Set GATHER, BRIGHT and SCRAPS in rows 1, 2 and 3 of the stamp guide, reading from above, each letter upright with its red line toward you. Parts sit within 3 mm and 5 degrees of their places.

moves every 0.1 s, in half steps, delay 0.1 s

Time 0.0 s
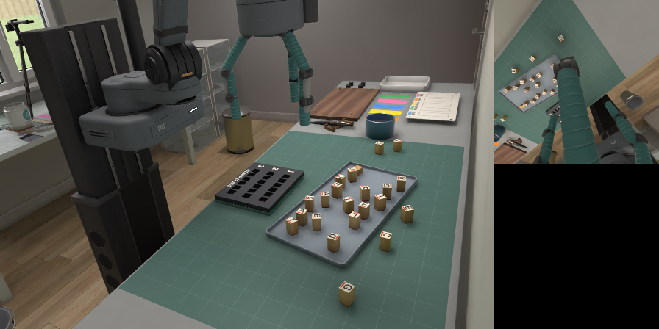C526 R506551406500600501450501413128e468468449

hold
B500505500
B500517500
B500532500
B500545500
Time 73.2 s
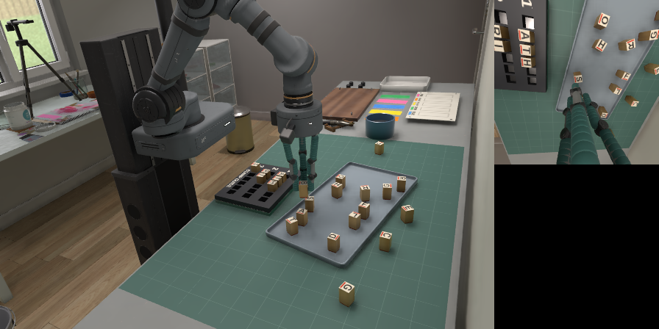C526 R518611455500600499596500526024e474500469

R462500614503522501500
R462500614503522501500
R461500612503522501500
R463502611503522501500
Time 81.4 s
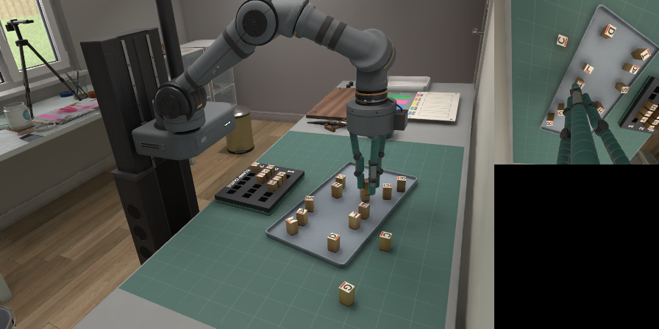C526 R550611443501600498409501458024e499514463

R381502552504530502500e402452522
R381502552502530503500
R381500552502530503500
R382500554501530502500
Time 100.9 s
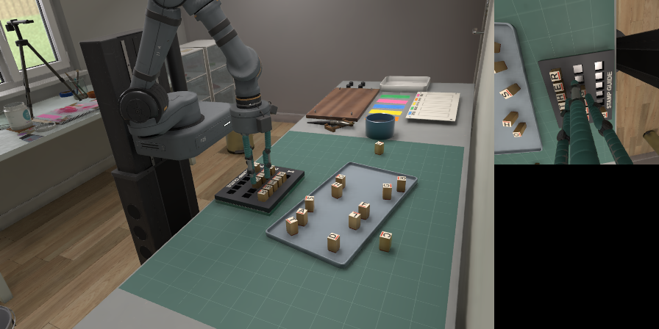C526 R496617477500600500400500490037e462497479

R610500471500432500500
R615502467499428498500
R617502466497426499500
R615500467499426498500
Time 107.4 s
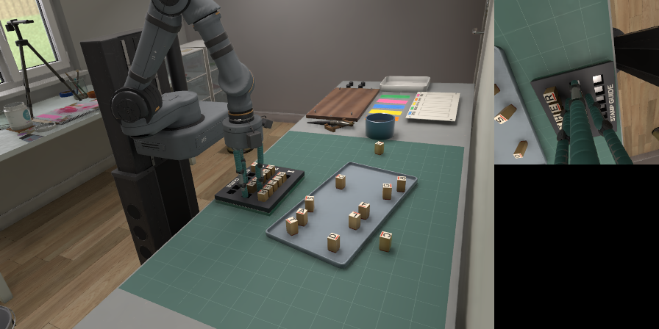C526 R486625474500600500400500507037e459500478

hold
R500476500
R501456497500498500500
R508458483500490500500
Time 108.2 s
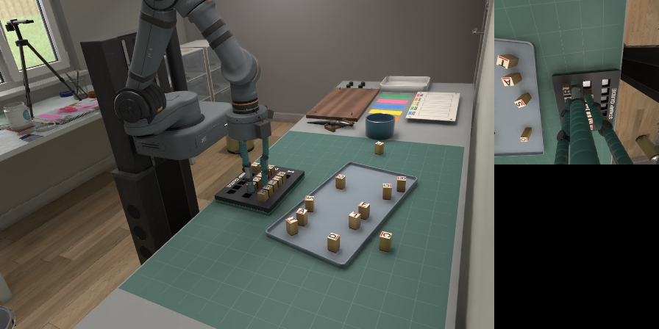C526 R493617462500600501402500480037e458497473

R552500401498438501500
R552500401499436498500
R552502404499438498500
R547500411497444499500
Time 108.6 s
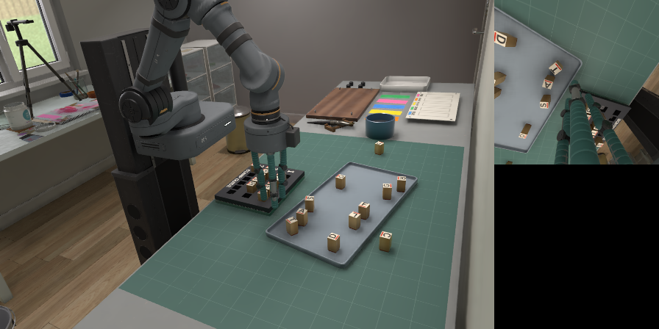C526 R504617441500600501421501438037e467503461

R542500422497452499500
R532500443497464499500
R520502465497476499500
R509506485497488499500
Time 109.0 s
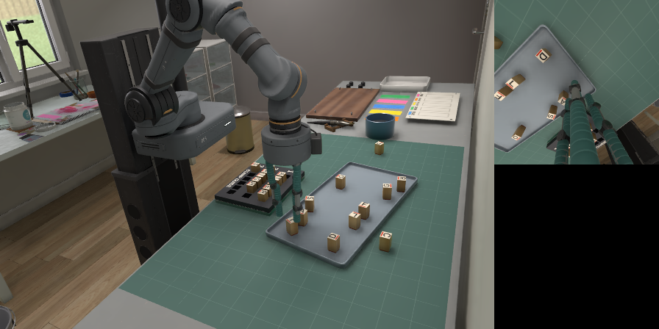C526 R511617428500600501441501419037e473507454

R501508494e494512499
R502506499e494508502
R500502500499500498500e497500502
hold
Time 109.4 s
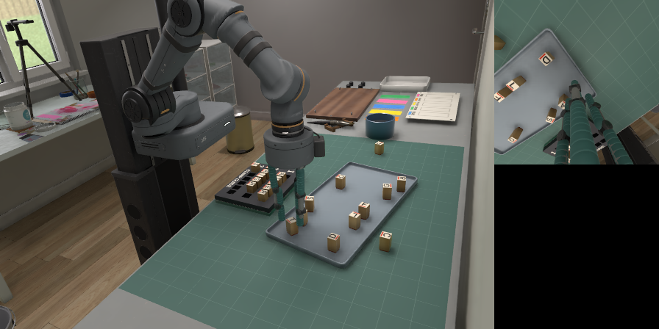C526 R511618427500600500443500418037e473509453

hold
R501512502
R504526502
R506532501
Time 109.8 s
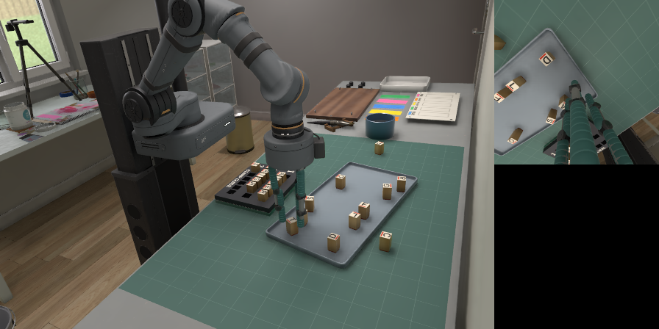C526 R511621428500600500443500418037e474510453

R503530501
R498524501
R500516500500500500477
R500508500
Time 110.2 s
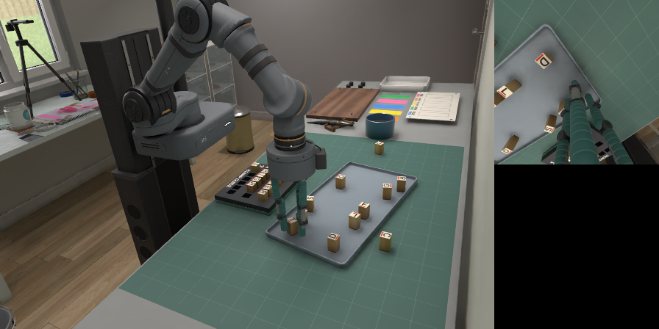C526 R512626428500600500443500418037e476513452

hold
hold
hold
hold
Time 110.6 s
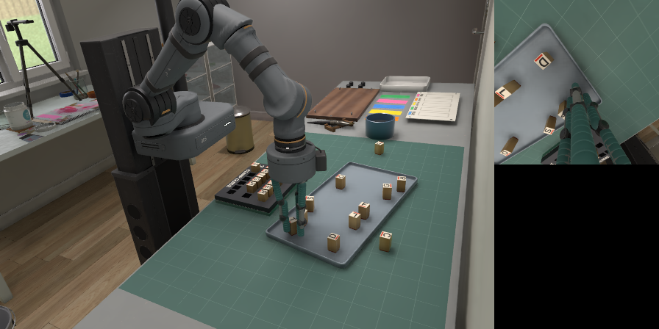C526 R512626428500600500443500418025e476513452

hold
hold
R499496503500502500500
R490476514500510500500
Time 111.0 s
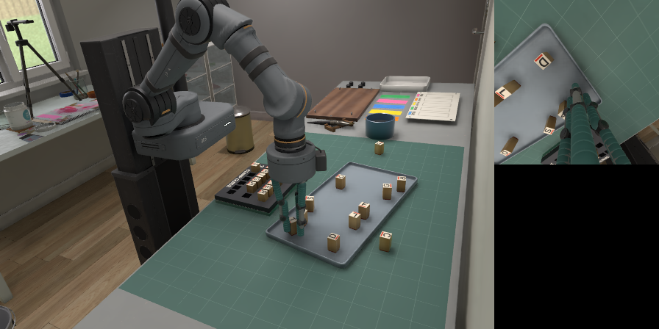C526 R512626428500600500442500418024e476513452

R477454530500522500500
R459438551500536500500
R447436569500550500500
R439454578501558502500
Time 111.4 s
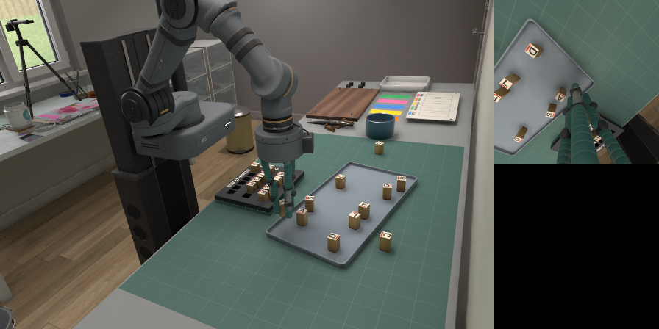C526 R504614438501600499423500436024e465502461

R436478581503560501500
R434494582503562501500
R435500583503562501500
R441502575503556501500
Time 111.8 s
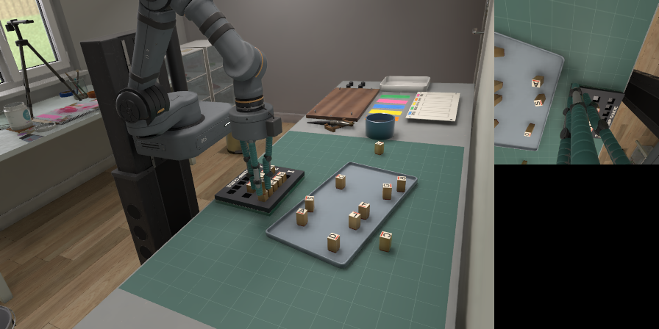C526 R490611456501600499403500477024e452495472

R451506564503546501500
R464522548504534502500
R478538531502524503500
R488538515501512502500e518516502
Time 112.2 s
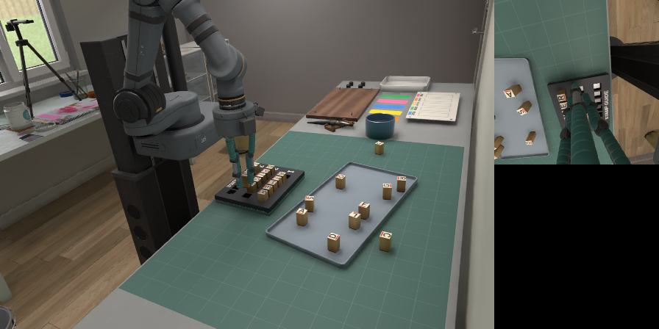C526 R482616466499600499400499504024e450494476

R496524505
R498510501
hold
hold
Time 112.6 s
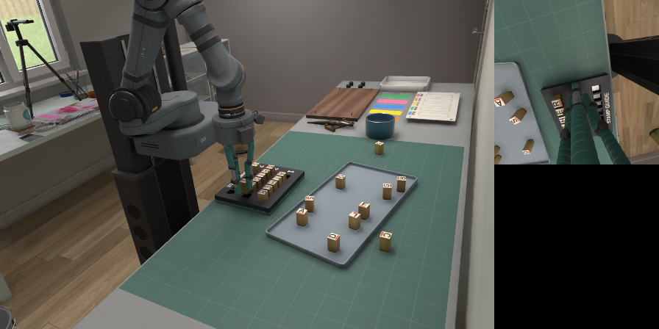C526 R482619467500600500400500505024e451496476

hold
R501502502500504500500
R502506503500508500500
R502510503
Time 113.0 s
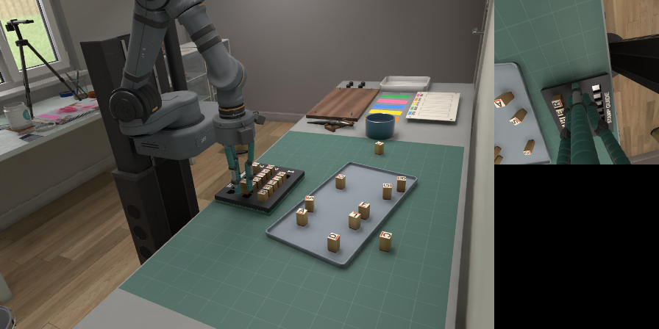C526 R482620467499600500400499508024e452496476

R500512500
R500514500
R500514500
R500516500
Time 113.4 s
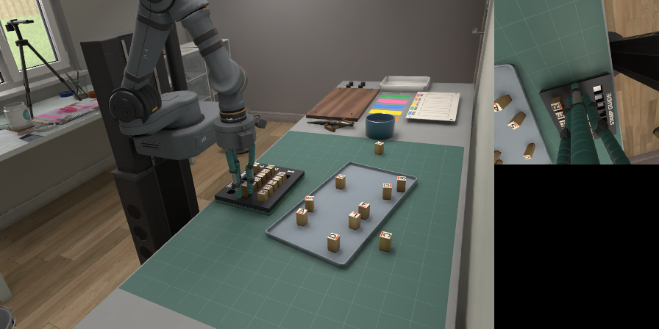C526 R482623467499600499400499509024e454498475

R500518500
R500512500
hold
hold
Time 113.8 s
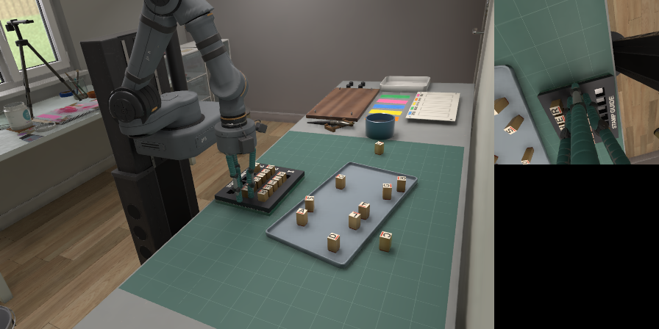C526 R482625467499600500400499509024e456499475

R500500500501500502513
hold
hold
hold
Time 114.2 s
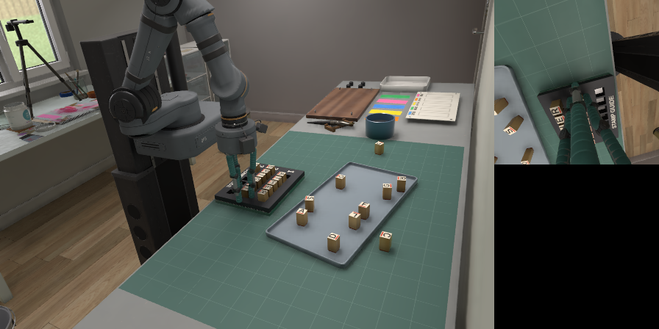C526 R482625467499600500400499509035e457499475

hold
hold
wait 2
R500476500
R502456499
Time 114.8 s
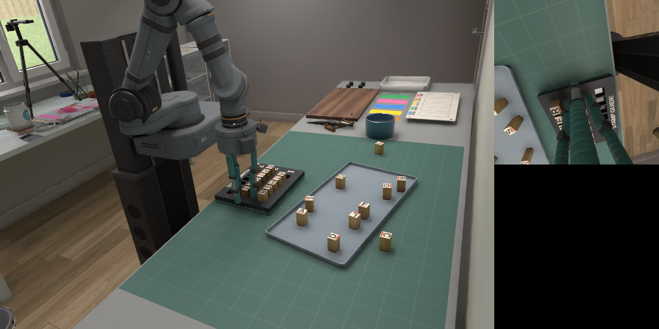C526 R482623467499600500400499509037e455498475

R514458488
R533474474
R558488454500500500500
R576498440
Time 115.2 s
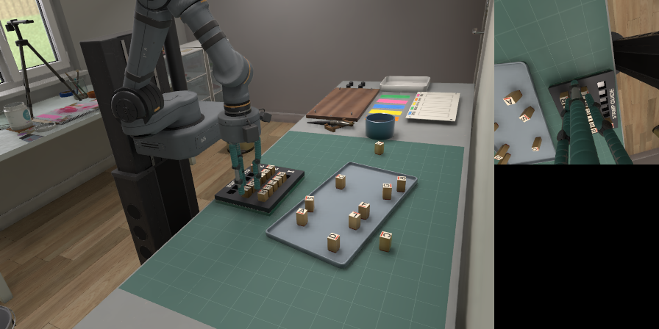C526 R489617462499600500400499509037e455497473

R586500431
R591500428499498498500
R591500428
R590502426
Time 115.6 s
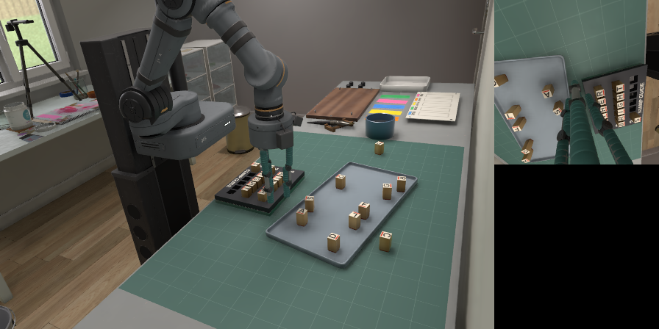C526 R508617447499600501400499508037e469503464

R592502425
R593500427e566544462
R593500427496498498500e562552464
R591500428e570550464
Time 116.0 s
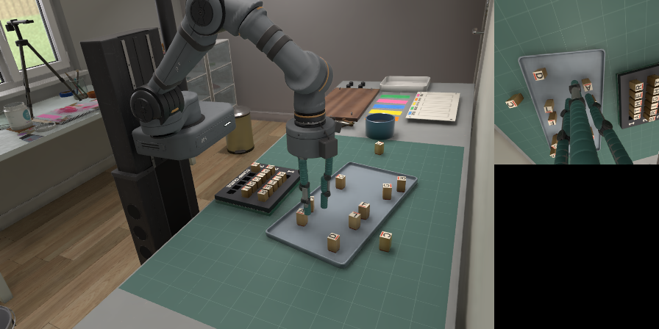C526 R528617431499600501400499507037e484513455

R593500427e572552464
R593500427
R583502433
R571502444
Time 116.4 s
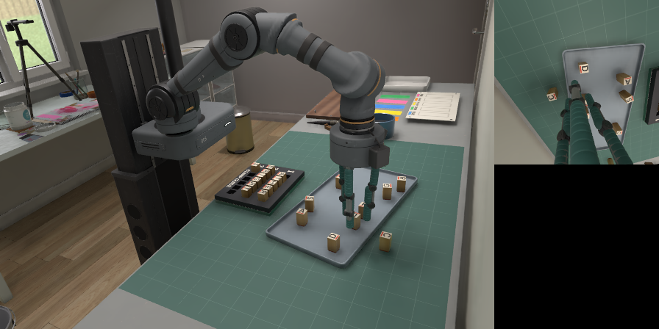C526 R547617415499600501400499507037e501526447

R552502459
R535502472497498499500
R517508486
R506514494
